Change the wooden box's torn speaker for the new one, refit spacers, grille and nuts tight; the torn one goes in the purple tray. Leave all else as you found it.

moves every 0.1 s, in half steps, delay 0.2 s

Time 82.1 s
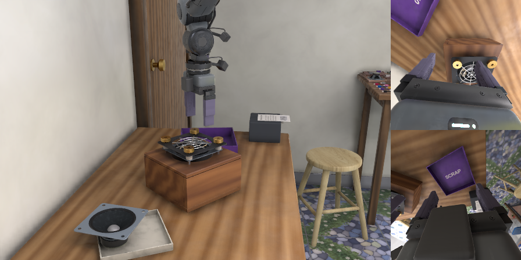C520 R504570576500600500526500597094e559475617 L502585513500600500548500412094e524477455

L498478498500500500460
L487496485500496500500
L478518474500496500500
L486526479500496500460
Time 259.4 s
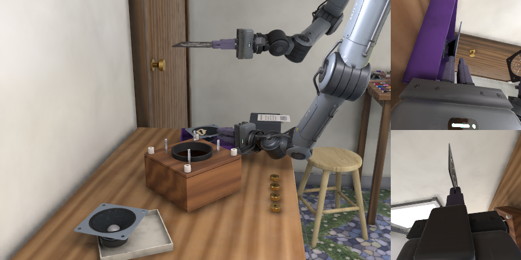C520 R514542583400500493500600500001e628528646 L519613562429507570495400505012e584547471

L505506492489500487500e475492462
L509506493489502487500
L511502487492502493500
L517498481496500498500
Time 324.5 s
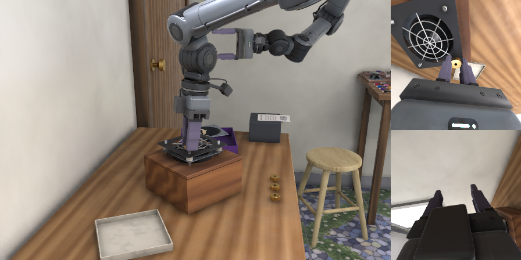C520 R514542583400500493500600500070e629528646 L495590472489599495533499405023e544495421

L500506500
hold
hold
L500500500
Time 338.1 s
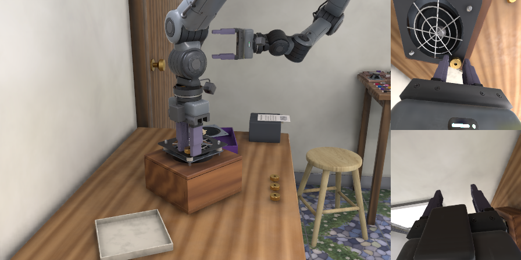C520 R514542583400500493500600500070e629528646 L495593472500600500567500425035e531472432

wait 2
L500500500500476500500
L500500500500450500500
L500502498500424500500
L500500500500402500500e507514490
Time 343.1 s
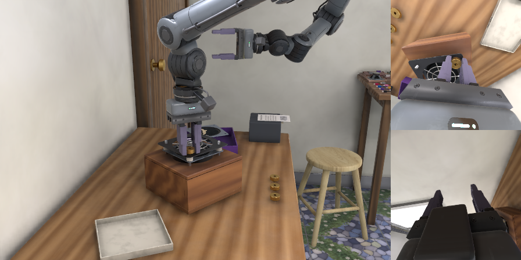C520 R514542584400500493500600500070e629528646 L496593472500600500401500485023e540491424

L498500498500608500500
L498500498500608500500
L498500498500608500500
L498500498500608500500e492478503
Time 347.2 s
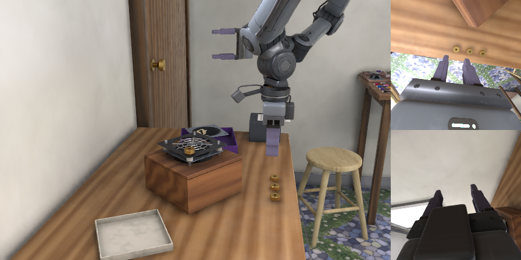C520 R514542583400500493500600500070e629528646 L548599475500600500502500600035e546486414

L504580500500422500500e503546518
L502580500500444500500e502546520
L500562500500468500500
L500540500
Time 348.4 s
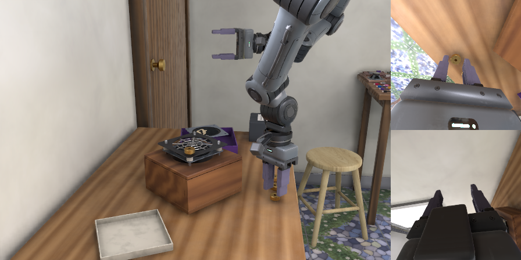C520 R514542583400500493500600500070e629528646 L549623475500600500441500581035e547500420

L500520500500500500465
L500514500
hold
L500502500
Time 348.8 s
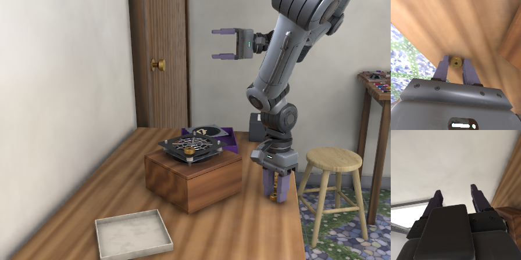C520 R514542584400500493500600500070e629528646 L550627475501600500441501581035e547503422

hold
hold
hold
hold
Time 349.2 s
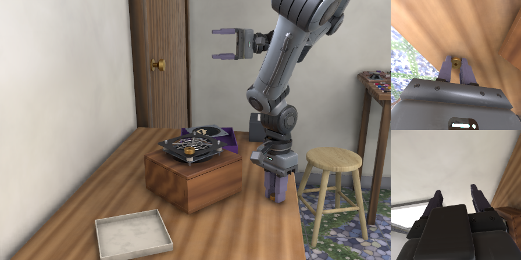C520 R514542583400500493500600500070e629528646 L550627475500600500441500581023e547503422

hold
L500494500
L500488500
L498480500
L500466500500498500500
L500436500500482500500
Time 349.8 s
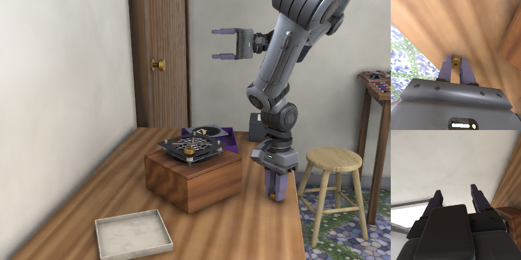C520 R514542583400500493500600500070e629528646 L549624475500600500441500581023e547501421

L498410500500460500500e507454464
L500400498500432500500e511454465
L498398502500408500500e512458469
L489400507498398498500
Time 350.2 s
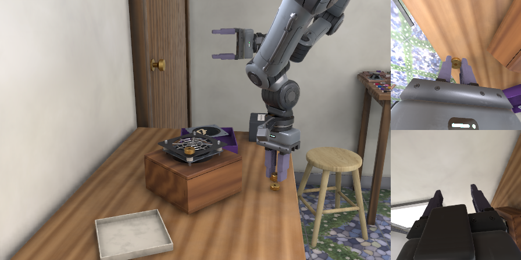C520 R514542583400500493500600500070e629528646 L549606475500600500419500559023e549493414

L475406516498396498500
L454422529498394500500
L435442539500394500500e465486531
L422466548500396500500e456494545
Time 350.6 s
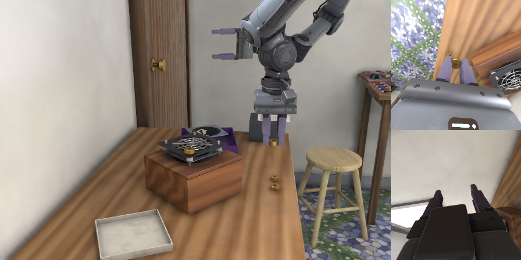C520 R514542583400500493500600500070e629528646 L544586479500600500401500484023e548486412

L416486552500396498500e458508555
L413496555500394500500e459512559
L414500553500396500500e461510563
L413500555500396502500
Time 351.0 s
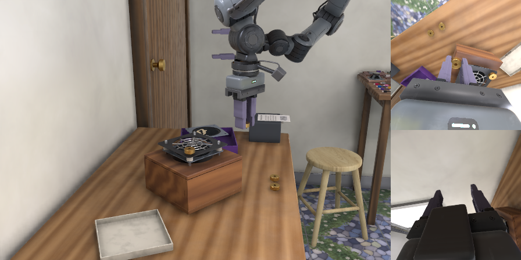C520 R514542584400500493500600500070e628528646 L526582490500600500443500418023e539487423

L414500553500398502500
L416500552500416500500
L420500548500438500500
L445508534500464502500
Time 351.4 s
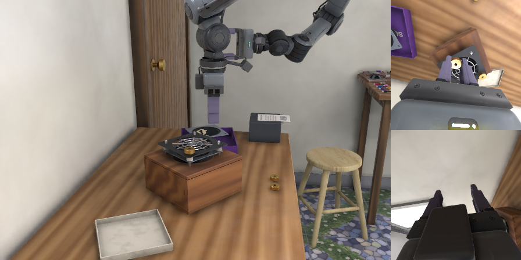C520 R514542583400500493500600500070e629528646 L506582502501600500514500401023e532490438

L471516518500486502500
L490512505
hold
L500500500
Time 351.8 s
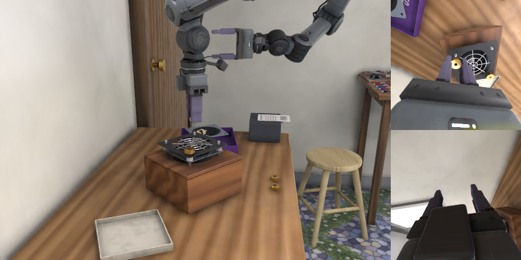C520 R514542583400500493500600500070e629528646 L498584507500600500530500405023e530492446

L500500500500500500500
L500502500
L502510500
L502518500
L502522500
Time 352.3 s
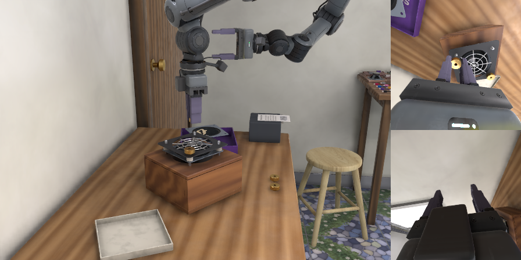C520 R514542583400500493500600500070e629528646 L498585507500600500530500405023e530492446

L502522500
L500514500
L500504500
hold
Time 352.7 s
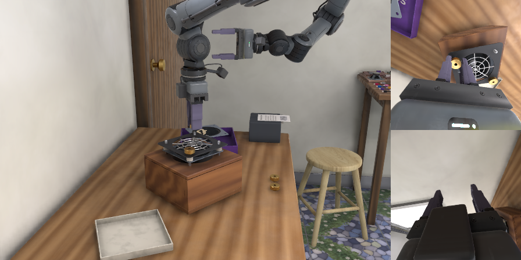C520 R514542584400500493500600500070e629528646 L499589507500600500530500405023e530494447

hold
L500504500
L500508500
L500510500
L500510500
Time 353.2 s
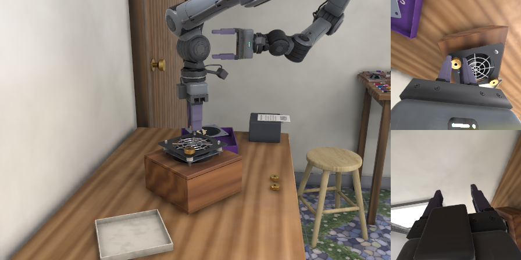C520 R514542583400500493500600500070e629528646 L499590507500600500530500405023e530495447

L500510500
L500508500
L500504500
hold
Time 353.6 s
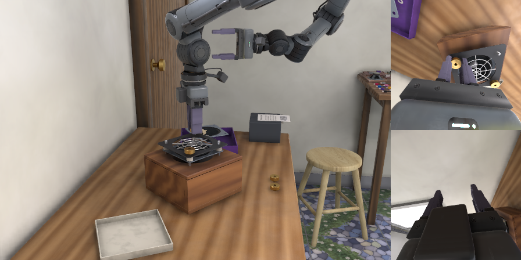C520 R514542583400500493500600500070e629528646 L499592507500600500530500405023e531496447

hold
L500502500500522500500e496490502
L500502500500548500500
L500502500500574500500
L500502500500596500500
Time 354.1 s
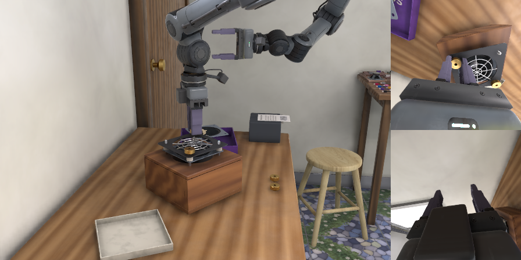C520 R514542583400500493500600500070e629528646 L499592507500600500519500402023e530494448

L500502500500608500500e489476507
L500502500500610500500
L500502500500608500500
L500502500500608500500
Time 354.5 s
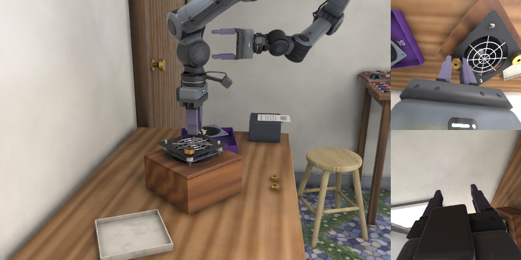C520 R514542583400500493500600500070e629528646 L499592507500600500448500415023e528489449

L500502500500608500500e491476509
L500502500500608500500
L500502500500608500500e491470511
L500502500500608500500
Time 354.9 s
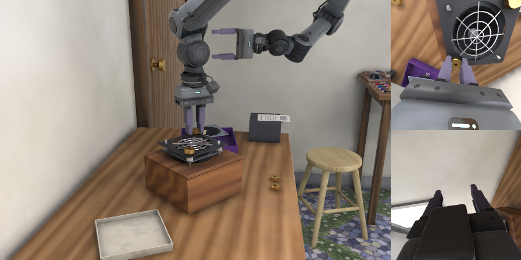C520 R514542583400500493500600500070e629528646 L499592507500600500402500481023e526485451

L500502500500608500500
L502502500500608500500
L502502500500608500500e493472517
L502502500500608500500e495480512
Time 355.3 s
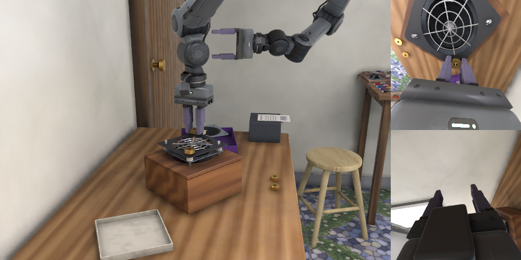C520 R514542583400500493500600500070e629528646 L498592507500600500420500560023e525479453

L502502500500608500500e498494506
L502502500500608500500e500500500
L502502500500608500500e500504500
L502502500500608500500
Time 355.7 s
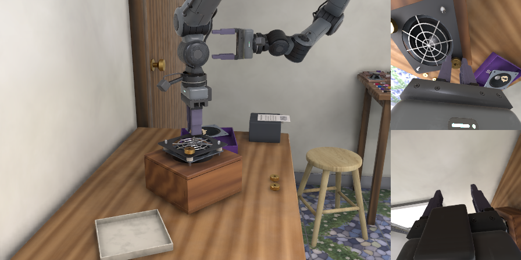C520 R514542583400500493500600500070e629528646 L498592507500600500491500600023e524476455

L502502500500610500500e500500500
L502502498500610500500e503508492
L502502498500608500500e500504498
L502502498500608498500e500504500
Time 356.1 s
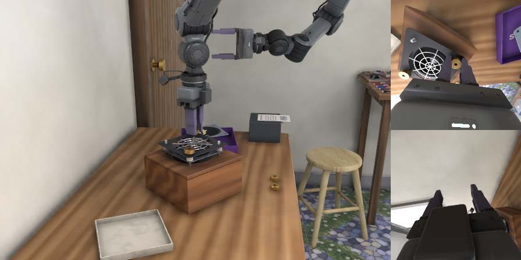C520 R514542584400500493500600500070e629528646 L498592507499600500568500573023e524476455

L500502498500608498500
L500502498500608500500e500498502
L500502498500608500500e502508494
L500502498500608500500
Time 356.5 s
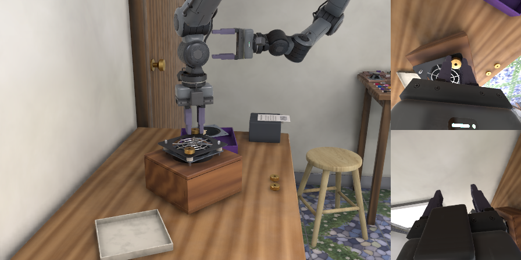C520 R514542584400500493500600500070e629528646 L498592507500600500600500499023e524476455

L500502498500608500500
L500502498500604500512
L500502498500584500500
L500502500500558500500e494478524
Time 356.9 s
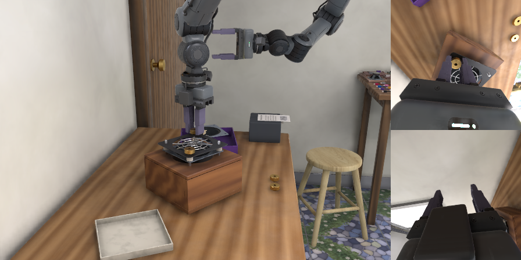C520 R514542583400500493500600500070e629528646 L499592507500600500567500426023e523473457

L500502498500530500500
hold
hold
L498498502
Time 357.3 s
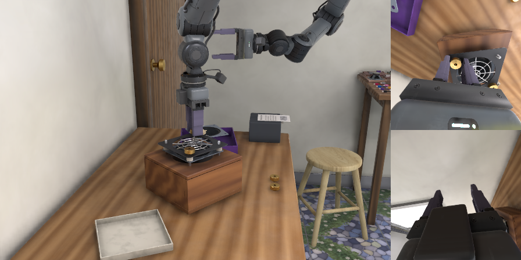C520 R514542583400500493500600500070e628528646 L499593507500600500535500406035e522470460

hold
hold
hold
L500500500500472500500
L500500500500442500500
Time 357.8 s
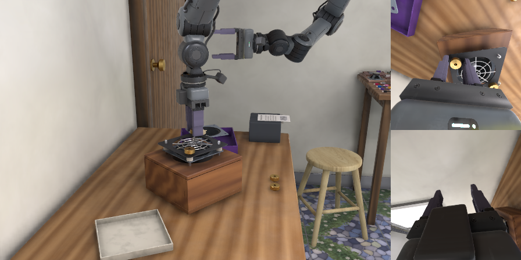C520 R514542583400500493500600500070e628528646 L499593507500600500536500407035e522469460

L500500500500418500500
L500500500498400500500
L500500500500394500500
L500500500500392500500
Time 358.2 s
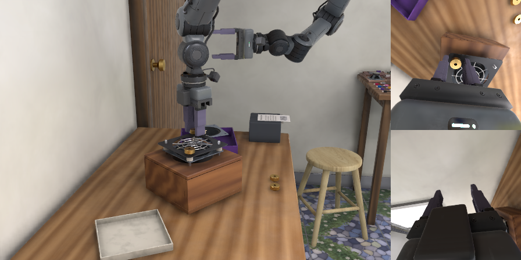C520 R514542583400500493500600500070e628528646 L498592507500600500576500435035e523474457

L500502498500392500500
L500502500500392500500
L500500500500392500500e505520492
L500500500500392500500
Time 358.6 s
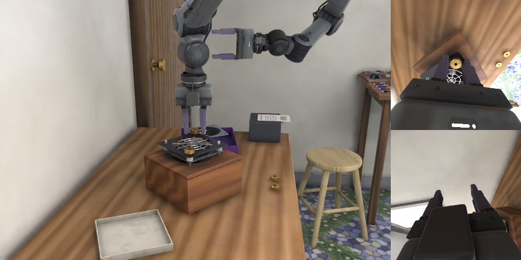C520 R514542584400500493500600500070e628528646 L498593507500600500599500512035e525481452

L500500500500392500500
L502500500500392500500
L500500502500392500500
L498500500500392500500
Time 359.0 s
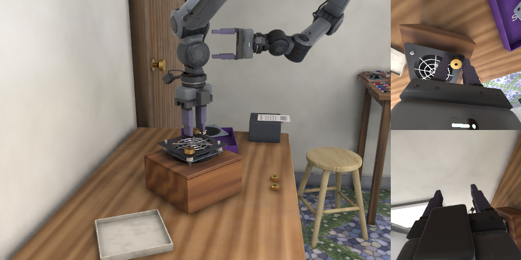C520 R514542583400500493500600500070e629528646 L499592507500600500558500582035e527486450

L500500500498392500500
L500500500498392500500
L500500502500394500500e506518498
L500500500500392500500
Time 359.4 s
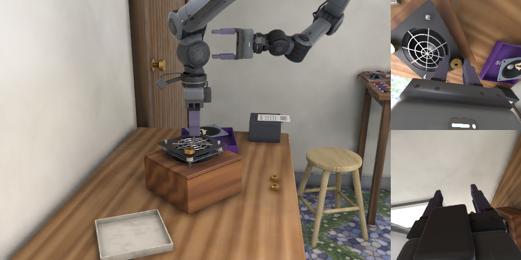C520 R514542583400500493500600500070e629528646 L498592507500600500478500598035e529491449

L500500500500392500500
L500500500500392500500
L500500500500392500500
L500500502500392500500
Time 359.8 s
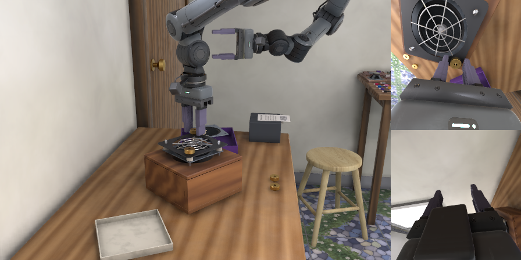C520 R514542583400500493500600500070e629528646 L498592507500600500413500550035e531496448

L500500500500392500500e502504500
L500500500500392500500e498496500
L500500500500392500500
L502502500500392500500e500502500
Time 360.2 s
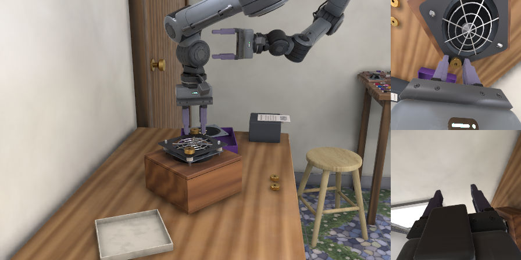C520 R514542584400500493500600500070e629528646 L498592507500600500405500469035e532498447

L502500500500392500500e498496500
L498498500500392500500e498496500
L500500500500392500500
L500500500500396500465
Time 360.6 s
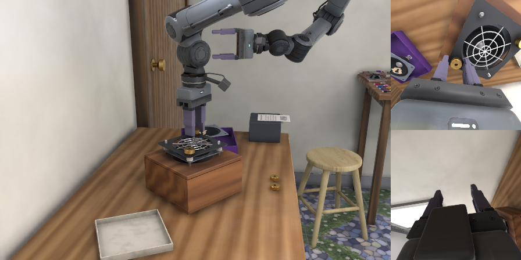C520 R514542583400500493500600500070e628528646 L498592507500600500459500409035e532498447

L500500500500410500500e506512500
L500500500500430500500
L500500500500462500500
L500500500500492500500
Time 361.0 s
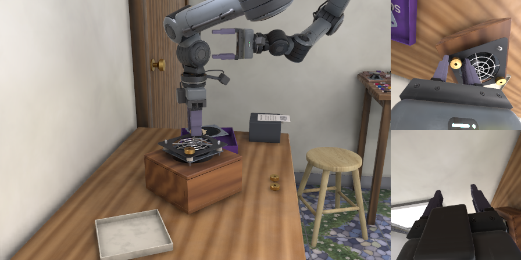C520 R514542584400500493500600500070e629528646 L498592507500600500531500405025e533501447

L500500500500526500500
L500500500500556500500
L500502500500582500500
L500502500500600500500
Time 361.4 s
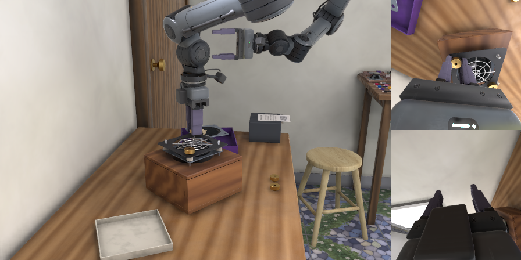C520 R514542583400500493500600500070e629528646 L498592507500600500527500404023e533500447

L500502500500608500500e488474503
L500500500500608500500
L500502500500608500500
L500502500500608500500
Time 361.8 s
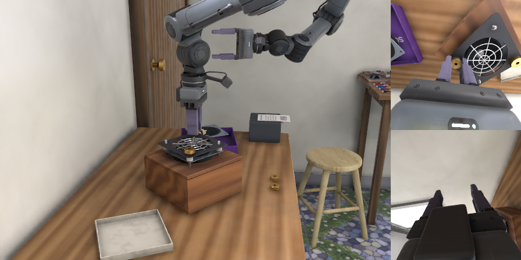C520 R514542583400500493500600500070e629528646 L498592507500600500453500412023e531496447

L500502500500608500500
L500502500500608500500
L500502500500608500500e489474507
L500502500500608500500
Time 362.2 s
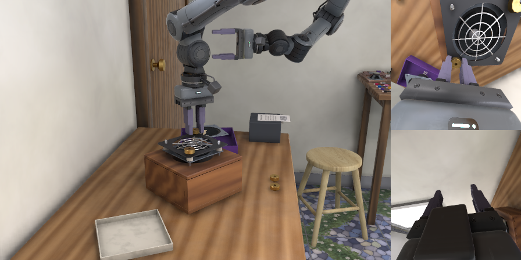C520 R514542583400500493500600500070e629528646 L498592507500600500403500475023e529492448

L500502500500610500500
L500502500500610500500
L500502500500608500500
L500502500500608500500e491472511
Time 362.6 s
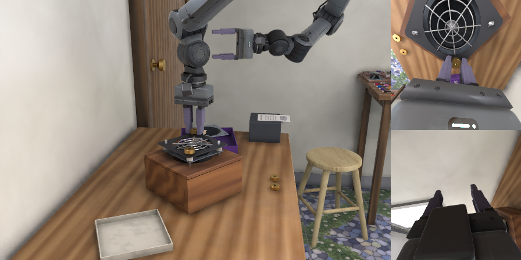C520 R514542583400500493500600500070e629528646 L499592507500600500417500556023e527486450

L500502500500608500500
L500502500500608500500
L500502500500608500500
L500502500500608500500e493470515
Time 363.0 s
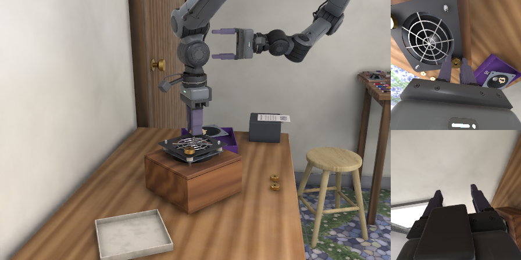C520 R514542583400500493500600500070e629528646 L499592507500600500485500599023e525481452

L500502500500608500500
L500502500500608500500e497488508
L500502500500608500500
L500502500500608500500e497490510
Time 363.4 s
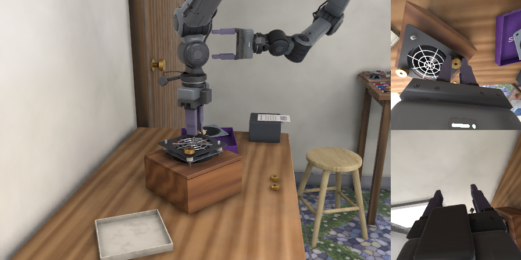C520 R514542583400500493500600500070e629528646 L499592507500600500563500577023e524476455

L500502500500608500500e500498502
L500502500500608500500e502500496
L500502500502608500500e500500498
L500502500502608500500e498496504
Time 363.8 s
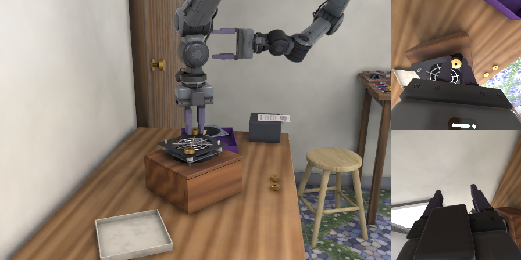C520 R514542584400500493500600500070e629528646 L498592507500600500600500505023e523475456

L500502500500608500500
L500502500500606500512
L500502500500590500500
L500502500500570500500
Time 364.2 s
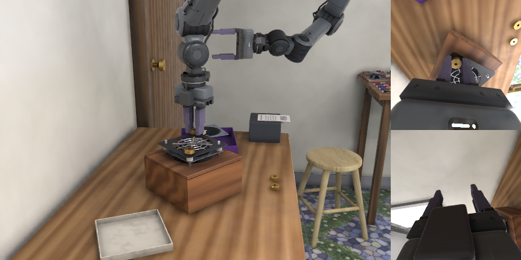C520 R514542583400500493500600500070e629528646 L498592507500600500571500430023e523471459

L500502500500538500500
L500500500500512500500
hold
hold
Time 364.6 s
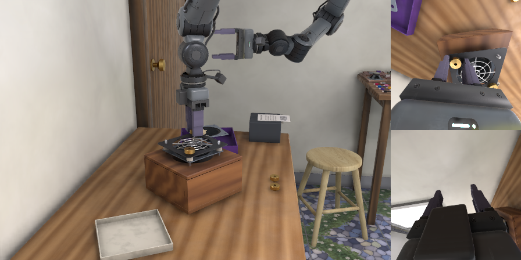C520 R514542583400500493500600500070e628528646 L499593507500600500535500406035e522469461

hold
hold
L500500500500472500500
L500500500500440500500
L500502500500416500500
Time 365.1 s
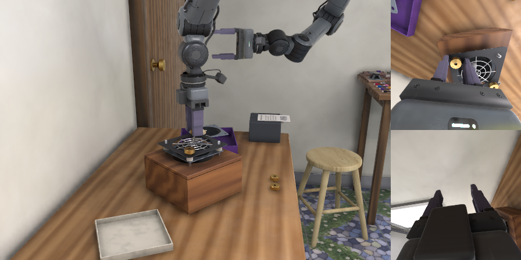C520 R514542583400500493500600500070e628528646 L498592507500600500538500408035e522469460

L500502500500400500500
L500500500500394500500
L500500500500392500500
L500500500500392500500
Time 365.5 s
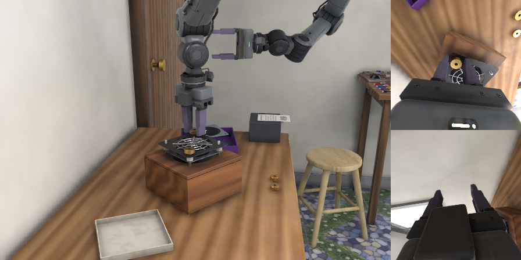C520 R514542583400500493500600500070e629528646 L498593507500600500588500452035e524475456

L500500500500392500500
L500500500500392500500
L500500500500392500500
L500502500498392500500
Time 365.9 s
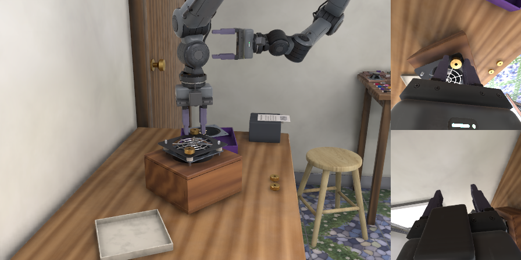C520 R514542583400500493500600500070e629528646 L498593507500600500594500533035e525482452

L500502500498392500500e506520496
L500500502500392500500
L500500500500392500500
L502500500500394500500
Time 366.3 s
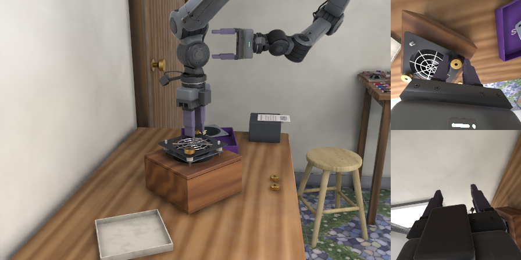C520 R514542584400500493500600500070e629528646 L498593507500600500539500592035e527487450

L500500500500394500500
L500500500500392500500
L500500500500392500500e506518496
L500500500500392500500
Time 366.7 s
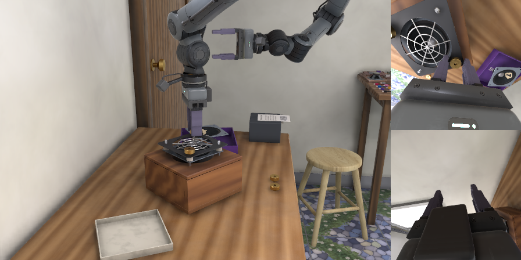C520 R514542583400500493500600500070e629528646 L498593507500600500458500591035e529493448

L500500500500392500500
L500500500500392500500
L500502502500392500500
L500502500500392500500e504512502
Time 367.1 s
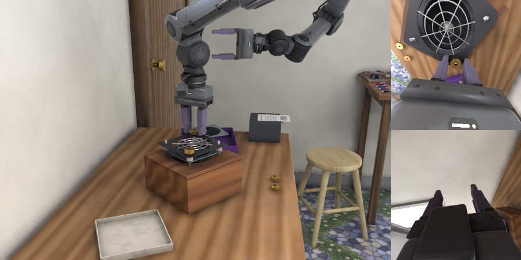C520 R514542583400500493500600500070e629528646 L498593507500600500405500530035e531497447

L500500500500392500500e498496502
L500498500500392500500
L500500500500392498500e500500502
L502502500500392498500
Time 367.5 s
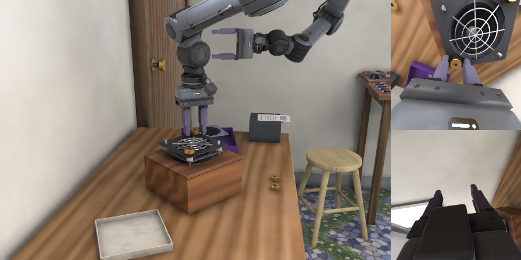C520 R514542584400500493500600500070e629528646 L498593507500600500414500450035e532499447

L498498502500392500500e498498500
L502500500500392500500
L500498500500394500465e506512498
L500502500500410500500
